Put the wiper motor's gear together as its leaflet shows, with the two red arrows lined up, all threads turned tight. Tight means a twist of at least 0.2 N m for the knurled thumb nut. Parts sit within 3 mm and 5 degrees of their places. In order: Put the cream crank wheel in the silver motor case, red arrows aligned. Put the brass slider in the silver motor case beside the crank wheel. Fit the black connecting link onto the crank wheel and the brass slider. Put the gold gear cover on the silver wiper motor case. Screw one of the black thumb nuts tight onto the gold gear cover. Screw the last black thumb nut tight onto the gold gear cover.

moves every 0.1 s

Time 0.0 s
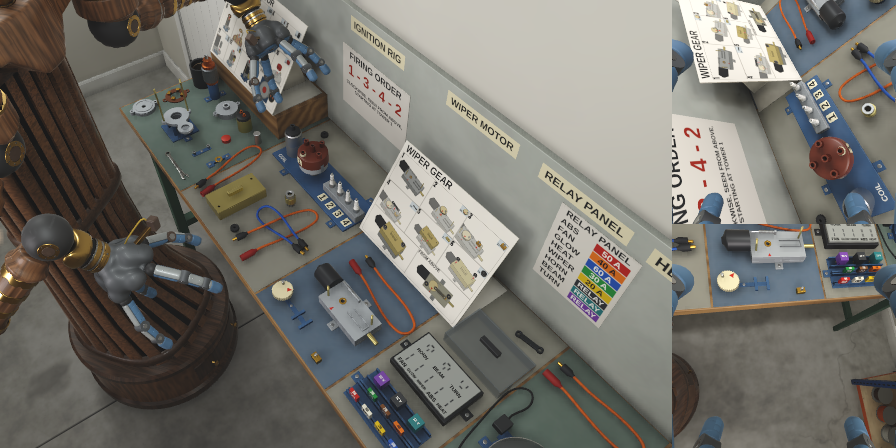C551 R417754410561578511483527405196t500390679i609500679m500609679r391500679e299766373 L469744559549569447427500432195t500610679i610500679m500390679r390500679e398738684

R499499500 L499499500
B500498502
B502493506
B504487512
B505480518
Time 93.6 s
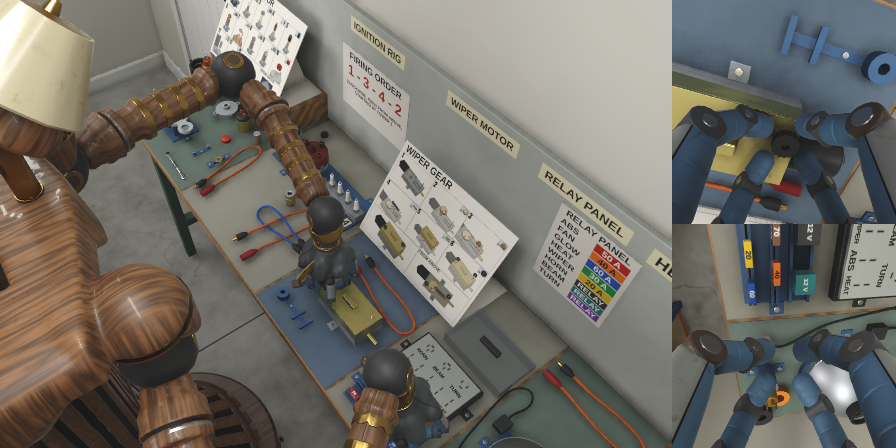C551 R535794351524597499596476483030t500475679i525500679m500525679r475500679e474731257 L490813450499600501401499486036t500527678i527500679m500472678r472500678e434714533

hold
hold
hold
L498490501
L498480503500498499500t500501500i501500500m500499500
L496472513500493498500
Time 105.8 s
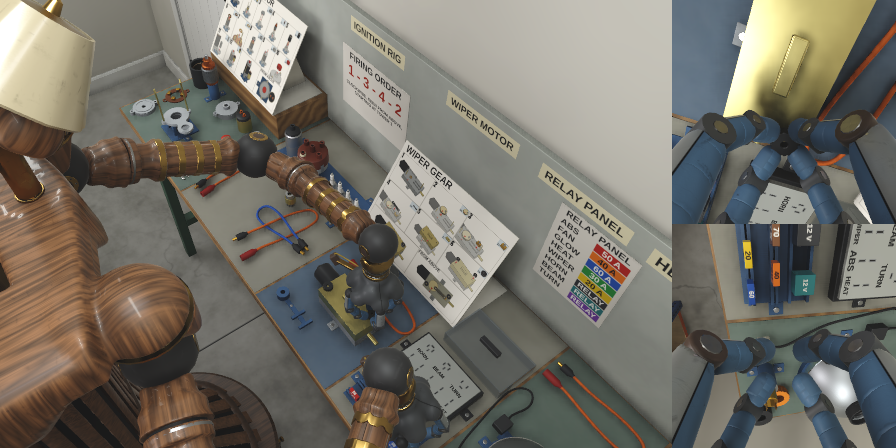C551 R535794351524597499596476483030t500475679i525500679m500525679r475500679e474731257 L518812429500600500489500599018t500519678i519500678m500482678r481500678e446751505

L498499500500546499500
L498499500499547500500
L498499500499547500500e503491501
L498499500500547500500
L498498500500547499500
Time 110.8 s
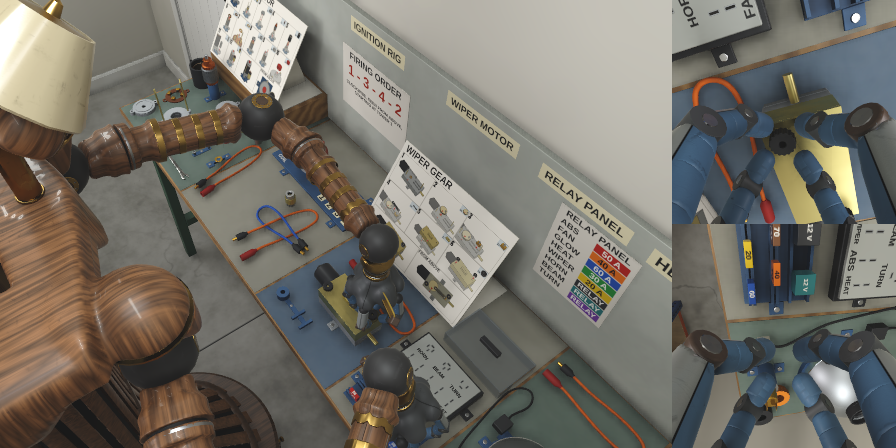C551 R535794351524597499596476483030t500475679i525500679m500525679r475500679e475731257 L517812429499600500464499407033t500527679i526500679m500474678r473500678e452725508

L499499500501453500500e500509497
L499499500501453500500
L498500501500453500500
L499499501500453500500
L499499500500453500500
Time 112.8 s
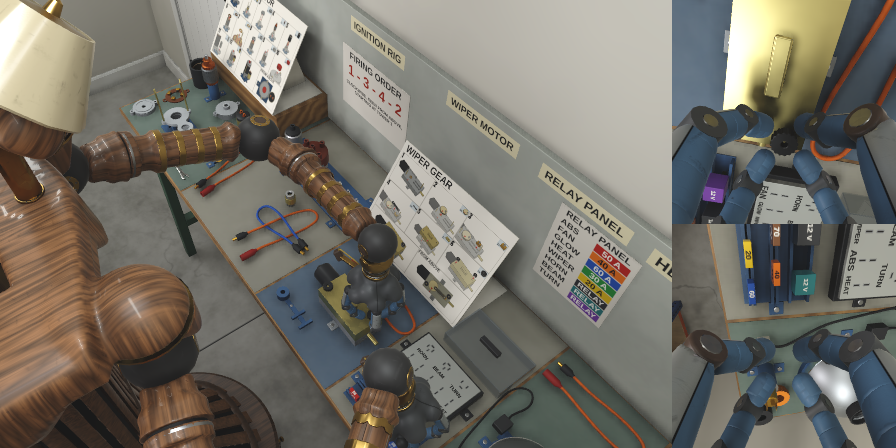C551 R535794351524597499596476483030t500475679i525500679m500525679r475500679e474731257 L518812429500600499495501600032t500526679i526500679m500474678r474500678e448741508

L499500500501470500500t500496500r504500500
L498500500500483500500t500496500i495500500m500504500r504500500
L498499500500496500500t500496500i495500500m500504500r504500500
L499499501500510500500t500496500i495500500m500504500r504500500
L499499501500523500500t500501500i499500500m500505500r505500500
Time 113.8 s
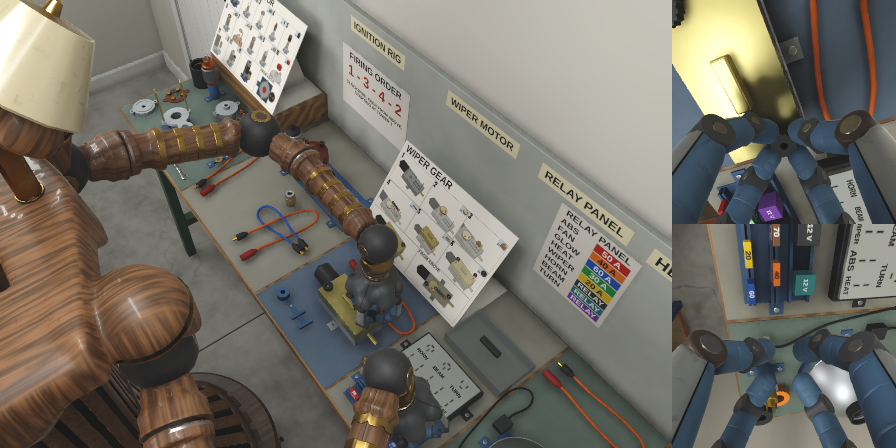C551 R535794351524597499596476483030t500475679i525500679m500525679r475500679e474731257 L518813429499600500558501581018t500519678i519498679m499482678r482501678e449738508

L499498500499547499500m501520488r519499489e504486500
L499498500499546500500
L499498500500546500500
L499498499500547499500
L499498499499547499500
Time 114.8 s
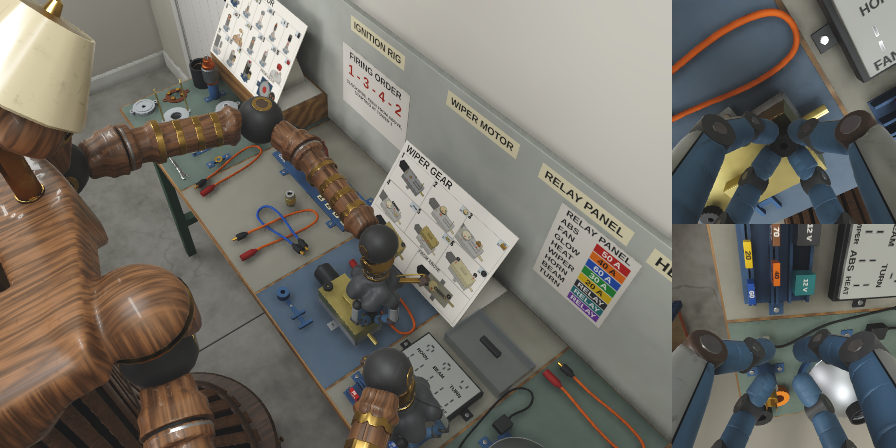C551 R535794351524597499596476483030t500475679i525500679m500525679r475500679e474731257 L518813429499600500565500424018t500519678i518498678m499482678r481500678e451727509

L499498499499546500500
L499498499499547499500
L498498499499547499500
L498498499500547500500e503499495
L498498498500547500500
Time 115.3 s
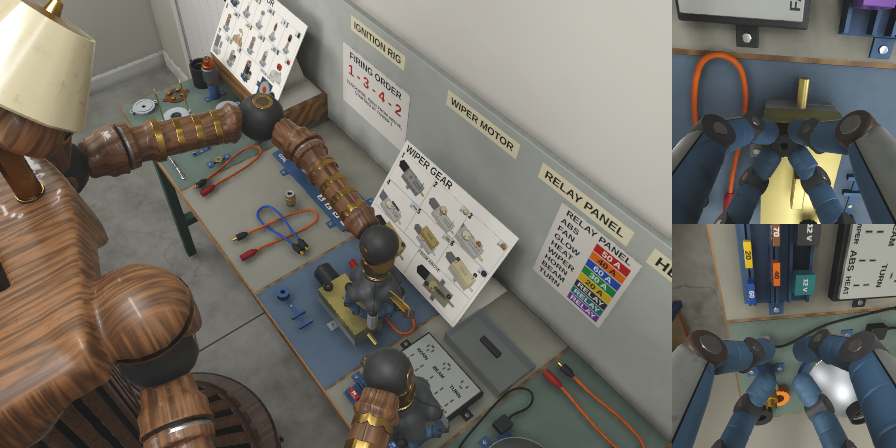C551 R535794351524597499596476483030t500475679i525500679m500525679r475500679e474731257 L518813429499600500490500401018t500519678i518498678m499482678r481501678e452725508

L498498498499547500500
L498498499499547500500m502520488r519498489
L498498499499547500500
L498498499499547500500
L498498499500547499500
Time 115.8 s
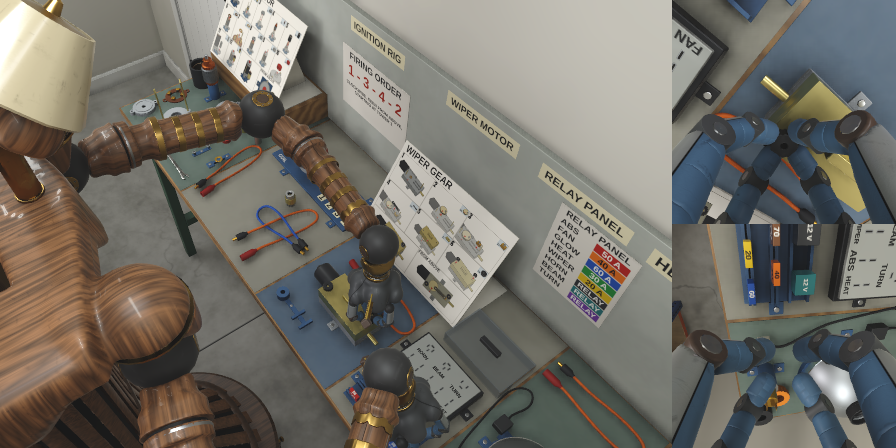C551 R535794351524597499596476483030t500475679i525500679m500525679r475500679e474731257 L518813429499600500415499447018t500519678i518498678m499481678r481500678e452722508

L498498499500546499500
L498498499499546500500
L498498499499547500500
L498498500500547500500e503492496
L498498500500544500500
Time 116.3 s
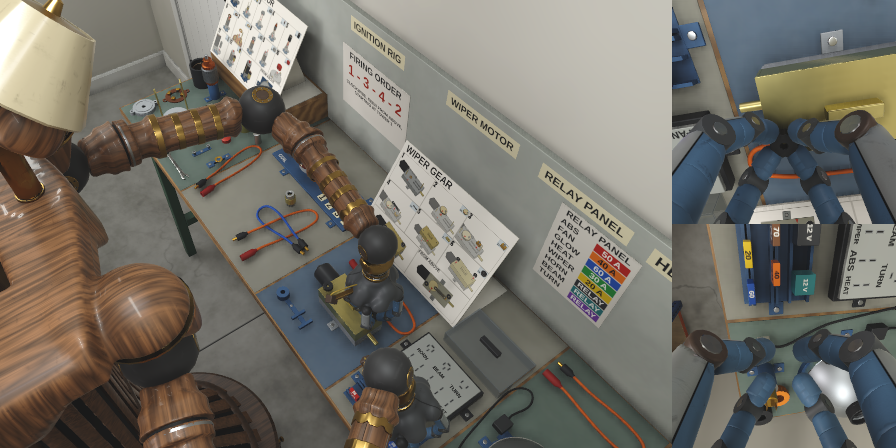C551 R535794351524597499596476483030t500475679i525500679m500525679r475500679e474731257 L518813429500600500406500534018t500519678i518498678m499482678r481500678e453719508

L498498500500537500500
L498498500500527500500
L498498500500514500500
hold
hold
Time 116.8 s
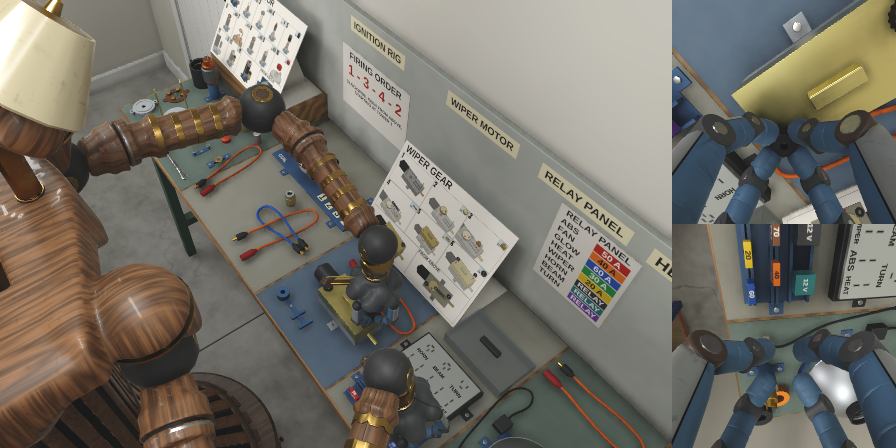C551 R535794351524597499596476483030t500475679i525500679m500525679r475500679e474731257 L518813429500600500428499569018t500519678i518498678m499482678r481500678e453718508

L498497500500501500500t500488494i482502490m502517491r516498491
L498497500500502500500t500495497i492501496m501507496r507499496
L498497500500499500500t500501500i501500500m500499500r499500500
L498496500500494500500i500500499m500500499r501500500
L499496500500486500500i500500499m500500499r500500499
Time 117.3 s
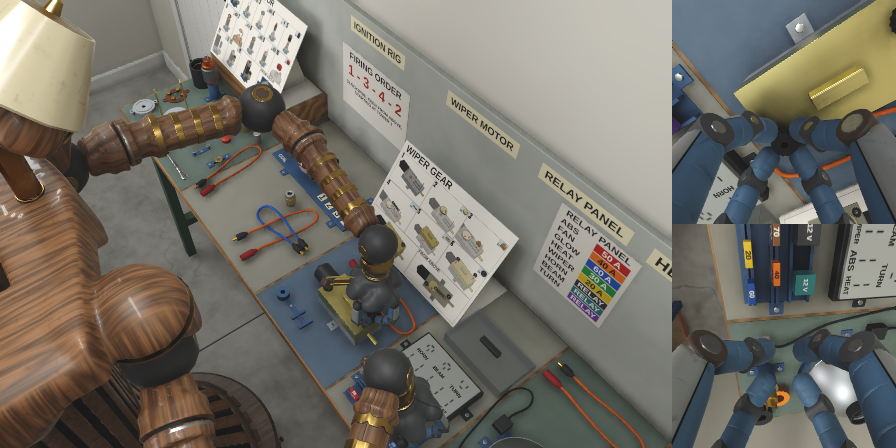C551 R535794351524597499596476483030t500475679i525500679m500525679r475500679e474731257 L518812429499600500424499565022t500521679i520498679m499480678r479500679e453718508

L499497500500477500500t500501499i501500499m500500499r500500499
L498498500500466500500t500503499i503500500m500497500r497500499
L498498500500458500500t500506500i507501501m500494501r495500500
L499499500501455500500i506501501m501493501r494501500
L499500500501454500500m501496501r497500501
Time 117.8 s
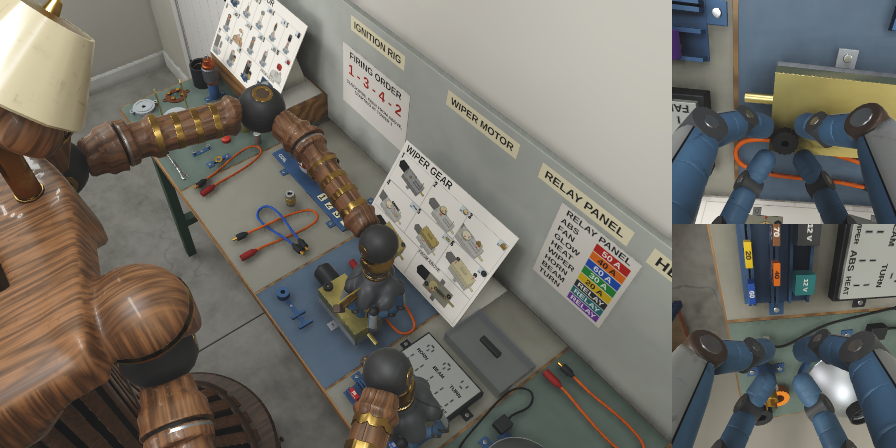C551 R535794351524597499596476483030t500475679i525500679m500525679r475500679e474731257 L518812429499600501400499498034t500527678i526499679m500473679r473500678e453718507

L499499500500454500500e500507499
L498499501500454500500
L498499501500454500500
L499499500500454500500
L499499499500454500500
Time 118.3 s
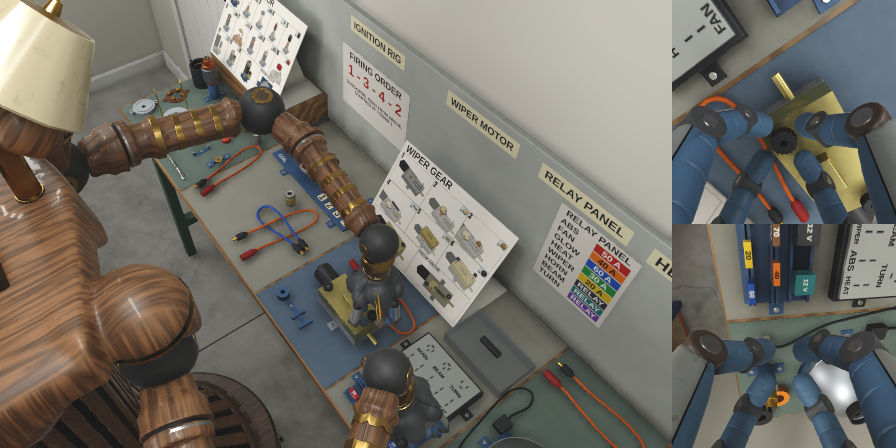C551 R535794351524597499596476483030t500475679i525500679m500525679r475500679e474731257 L518812429499600500439499421035t500527678i527499679m500473679r473500679e453720508

L498499499500454500500
L498499500501454500500
L499499501501455500500
L499499501500455500500e500507499
L499500501500454500500
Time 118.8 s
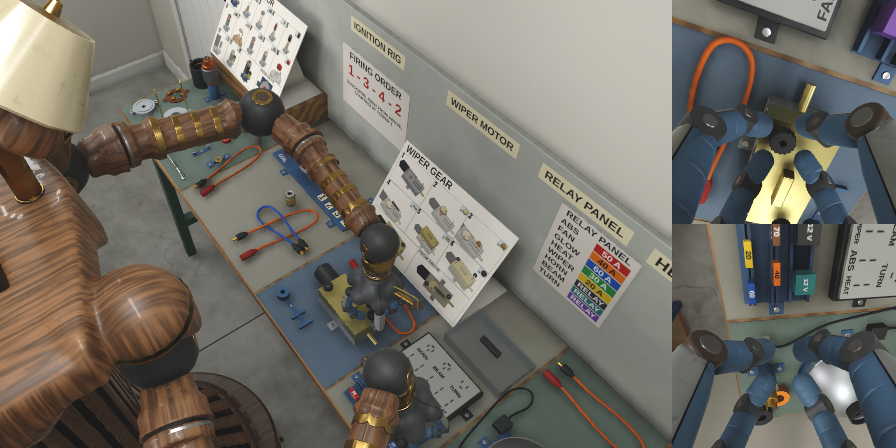C551 R535794351524597499596476483030t500475679i525500679m500525679r475500679e474731257 L518812429498600500523500403035t500527678i527499679m500473679r473500679e452721508

L498500500500454500500
L499498500500454500500
L499499500501454500500
L499499500501455500500
L498499500500455500500
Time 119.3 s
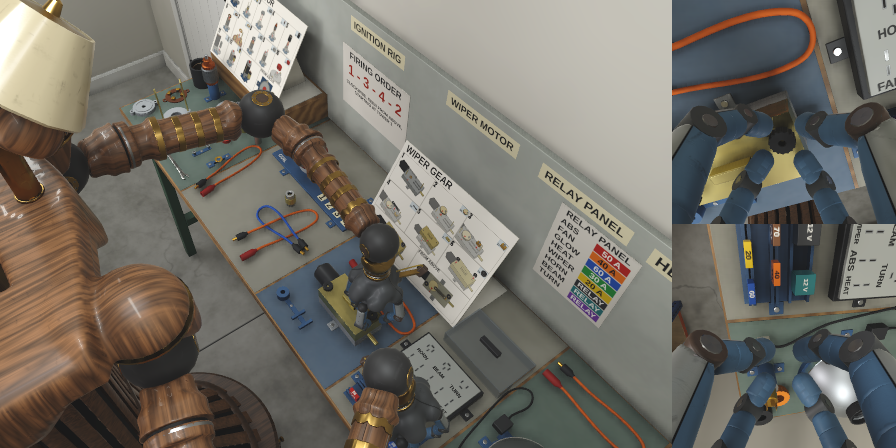C551 R535794351524597499596476483030t500475679i525500679m500525679r475500679e474731257 L518812429499600499590501456035t500527678i527499679m500473679r473500679e452722508

L498499501500454500500
L499499501501454500500e500507498
L499499500501454500500
L498500500500454500500
L498499500500455500500
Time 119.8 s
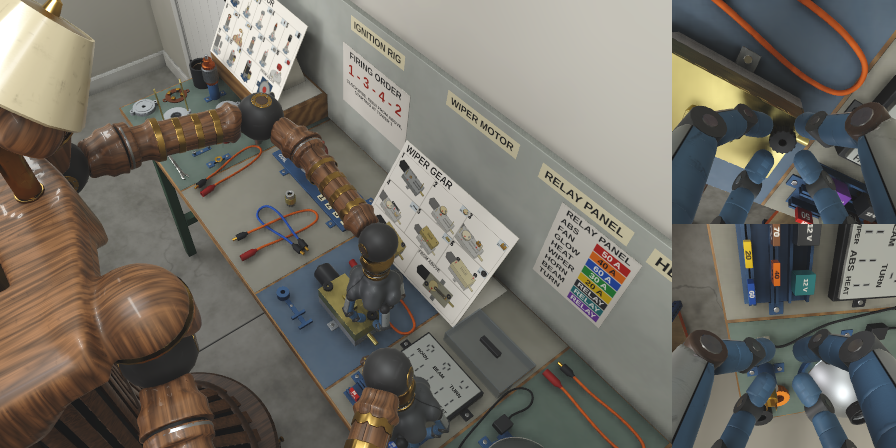C551 R535794351524597499596476483030t500475679i525500679m500525679r475500679e474731257 L518812429500600499590501543035t500527678i527499679m500473679r473500679e451725509

L498499500500455500500
L498499500501454500500
L498500501501454501500
L499501500500454500500
L499501500500454500500
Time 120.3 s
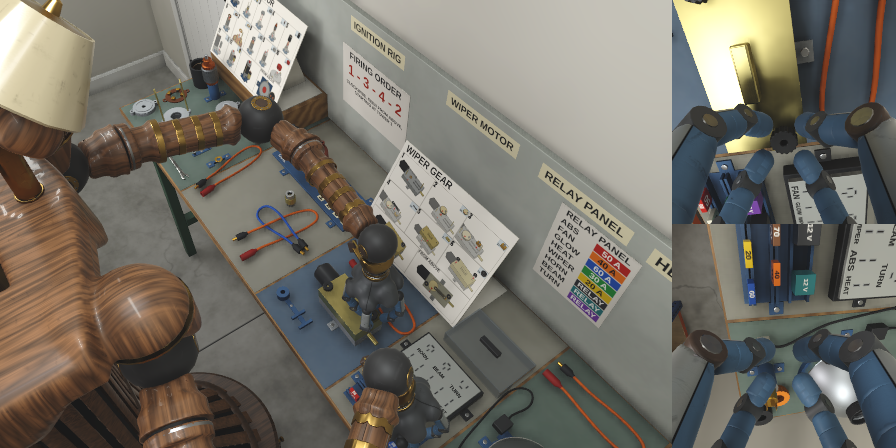C551 R535794351524597499596476483030t500475679i525500679m500525679r475500679e474731257 L518812429500600500524500597035t500527678i527499679m500473679r473500679e451727509

L498500501500455500500t500498501i497501500m500504500r503500500
L498500501500461500500t500496501i494501500m500506500r505500500
L498500500500468500500t500495500m500506500r505500500e500510497
L499500500500480500500t500494500i494500500m500506500r506500500
L499500500t500494500i494500500m500506500r506500500
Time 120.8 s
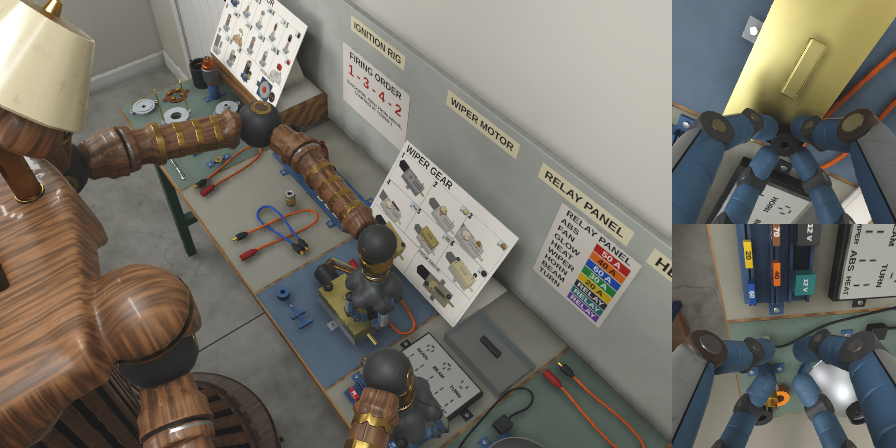C551 R535794351524597499596476483030t500475679i525500679m500525679r475500679e474731257 L518813429500600500467500594023t500521680i521500680m500479680r479500680e450731509

L499499500500507500500t500500499i499500499m500507499r506500499
L499499500500520500500t500496497i493500496m500507496r506500496
L499499500500534500500t500489494i485500491m500514491r513500492
L498499501500543500500t500484492i478500487m501520487r520499488
L498498501500546499500t500484492i477501487m501522487r521499488
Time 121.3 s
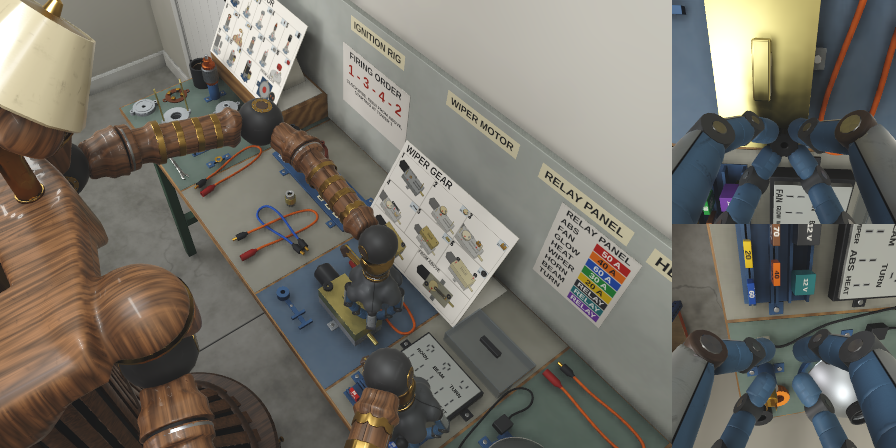C551 R535794351524597499596476483030t500475679i525500679m500525679r475500679e474731257 L518813429499600500513500599018t500519678i519499678m499482679r481501678e451729509

L499498500499547499500t500486492i478503487m502522487
L499498500499547500500r521498488
L499498500500547500500m503522487
L499498500500547499500
L499498500499546499500
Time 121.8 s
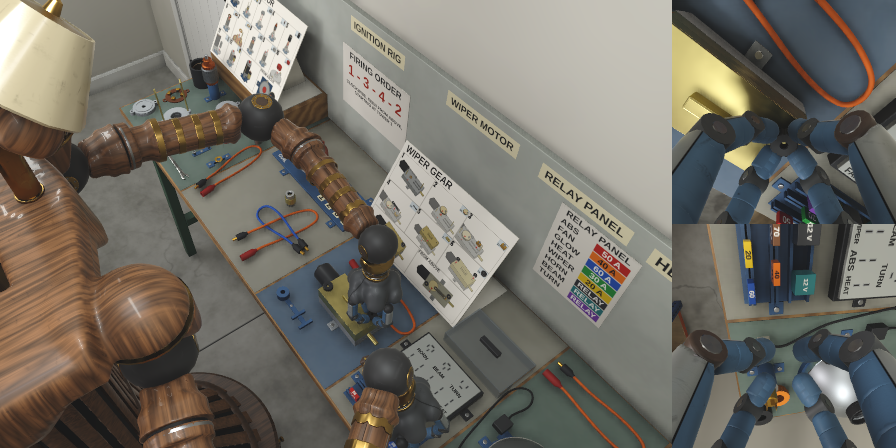C551 R535794351524597499596476483030t500475679i525500679m500525679r475500679e474731257 L518813429499600499590501543018t500519678i519499678m499482679r482500678e451725509

L499498500499546499500
L499498499500547500500
L499498499500547500500
L499498499499547499500
L499498499499547499500i478504488m503522487r520498488
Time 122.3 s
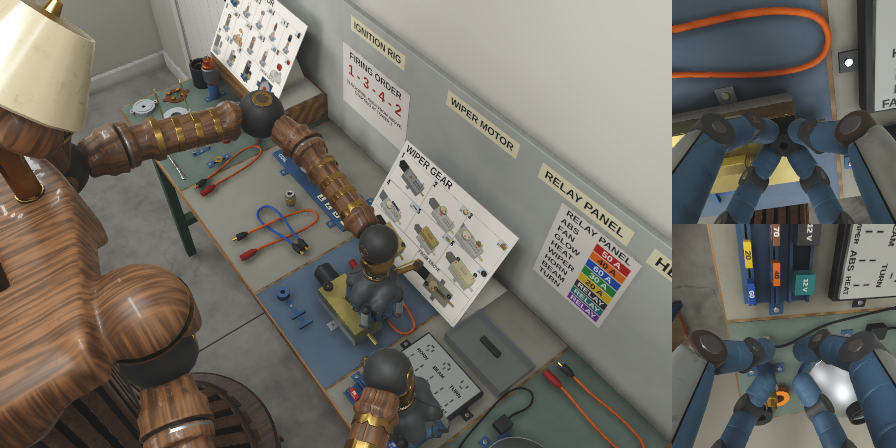C551 R535794351524597499596476483030t500475679i525500679m500525679r475500679e474731257 L518813429499600499589501455018t500519678i519499678m499482679r482500678e452723508

L499498499499547500500
L499498499499547500500e501501498
L499498499499547499500
L499498499500546499500
L499498499500546500500
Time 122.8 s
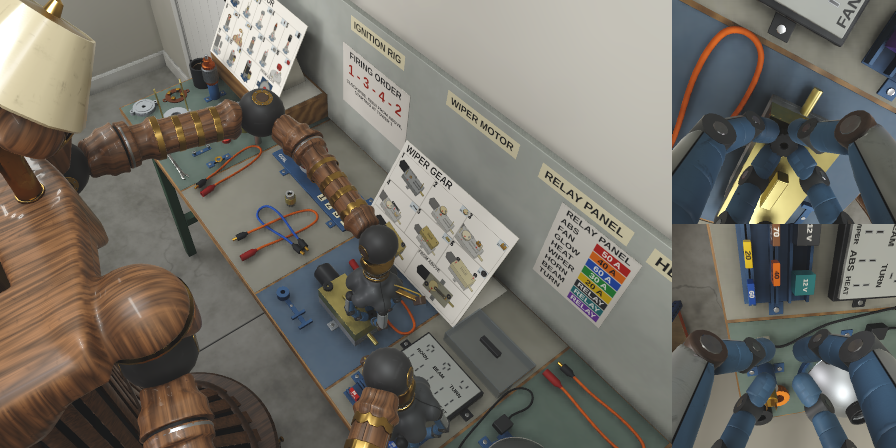C551 R535794351524597499596476483030t500475679i525500679m500525679r475500679e474731257 L518813429499600500520500402018t500519678i519499679m500481679r482500678e452721508

L499498499499547500500
L499498499499547500500i478505487m504523486
L498498498499547500500
L498498498499547500500
L498498498499547500500
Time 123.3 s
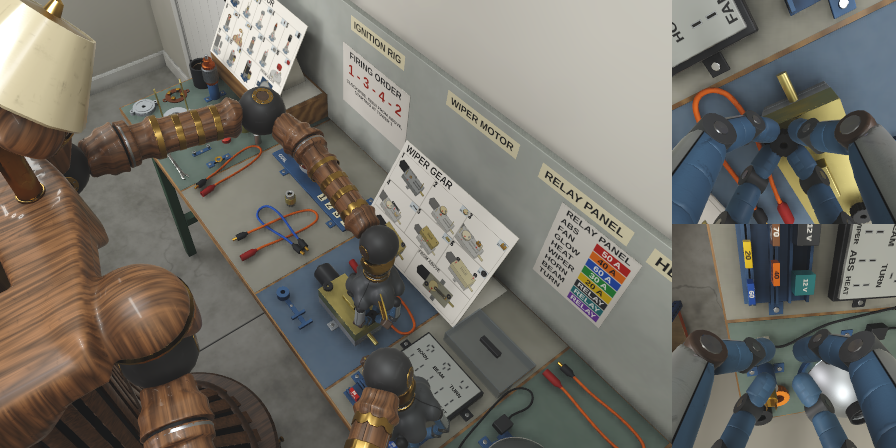C551 R535794351524597499596476483030t500475679i525500679m500525679r475500679e474731257 L518813429499600500435499424018t500519678i519500679m500482679r482500678e453720508

L498498499499547500500
L498498499499547500500
L498498499500547499500
L498498499500547499500
L498498499500546500500
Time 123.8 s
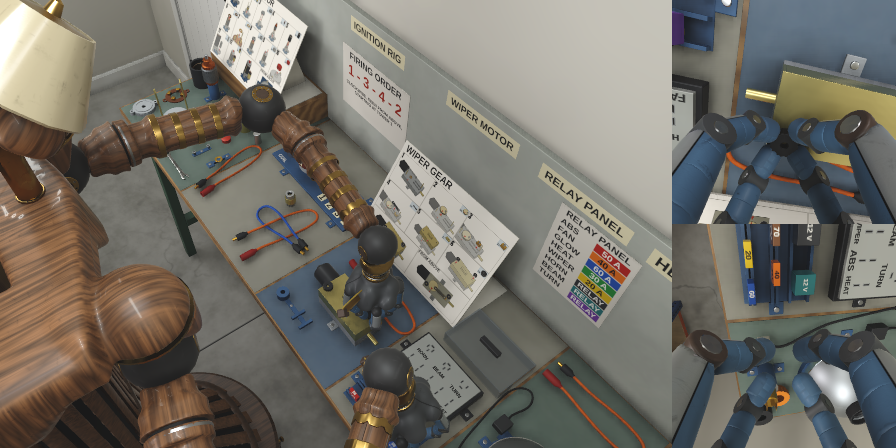C551 R535794351524597499596476483030t500475679i525500679m500525679r475500679e474731257 L518813429500600500400500504018t500519678i519500679m500482679r482500678e453718508

L498498499500546500500
L498498499499545500500
L498498499499539500500
L498498499500530500500
L498498500500516500500
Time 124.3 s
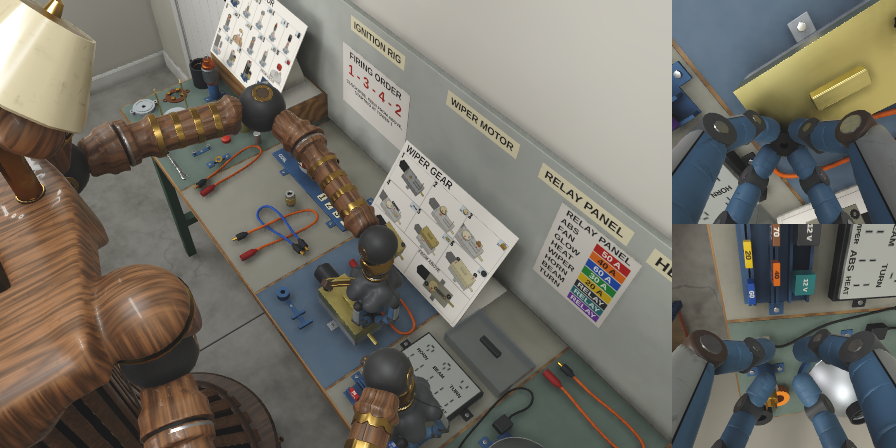C551 R535794351524597499596476483030t500475679i525500679m500525679r475500679e474731257 L518813429500600500427500568018t500519678i519500679m500482679r482500678e453717507

hold
L498498500500500500500
hold
Lt500490495i484503491m503516491r514498492
L498497500500502500500t500497499i495501498m501505498r504500498
Lt500501500i501500500m500499500r499500500
L498497500500499500500t500501500i501500500m500499500r499500500
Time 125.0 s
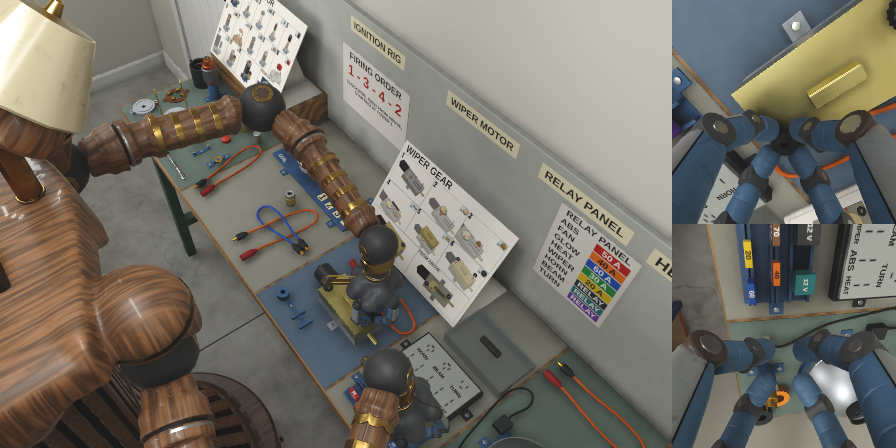C551 R535794351524597499596476483030t500475679i525500679m500525679r475500679e474731257 L518813429499600500429500570021t500521679i520500679m500481680r480500679e453717507

L498496500500494500500t500499499i499500499m500501499r501500499e500505499
L498497500500485500500t500499499i499500499m500501499r501500499e500505499
L498498500500475500500t500503499i504500499m500497499r497500499
L498498500501465500500t500507499i507500500m500492499r494500499
L498499500501458500500t500507500m500492499r494501499
